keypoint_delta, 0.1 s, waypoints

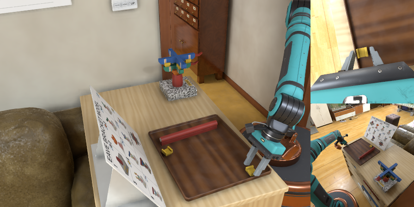R 282 729 746, -40 91 -14, -33 0 94, 44. Camera 764, -3 53 85, 100 6 0

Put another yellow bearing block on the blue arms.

R500503500499501500501501501
